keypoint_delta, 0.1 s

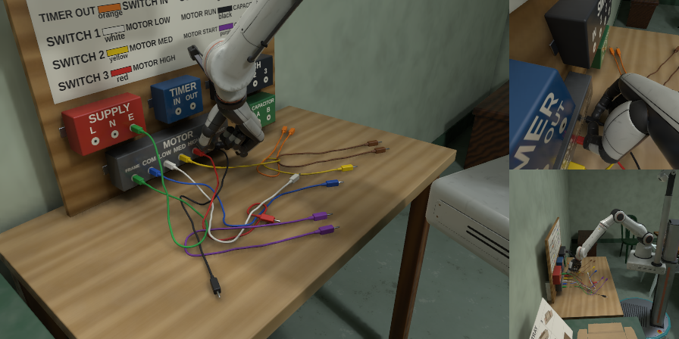R -117 451 931, -54 83 14, 66 32 68, 0, tips 25 52 154, 26 79 156, 9 65 88, -14 62 80, -31 59 72. Base. Camera 497, -2 48 88, 100 4 0

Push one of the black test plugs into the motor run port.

R492498504498499501498500501t504519490i504480489m500500499r500500500l501500500
